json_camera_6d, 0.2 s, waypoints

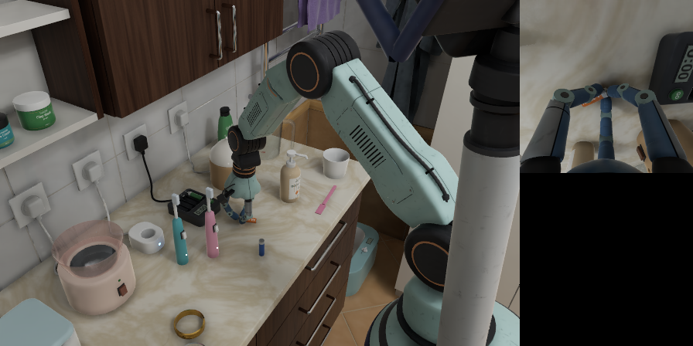R -55 119 1222, -9 81 57, -44 -55 71, 10, tips 0 -15 146, 9 5 144, -12 7 146. Camera 814, 0 -82 -57
{"arm": {"position": [-0.055, 0.119, 1.222], "rotation": [-0.892, 0.188, -0.412, -0.443, -0.548, 0.709], "gripper": 0.010, "thumb": [0.000, -0.015, 0.146], "index": [0.009, 0.005, 0.144], "middle": [-0.012, 0.007, 0.146]}}

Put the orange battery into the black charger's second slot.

{"arm": {"position": [-0.056, 0.123, 1.225], "rotation": [-0.895, 0.222, -0.387, -0.444, -0.534, 0.720], "gripper": 0.013, "thumb": [0.000, -0.018, 0.146], "index": [0.011, 0.006, 0.144], "middle": [-0.014, 0.008, 0.146]}}
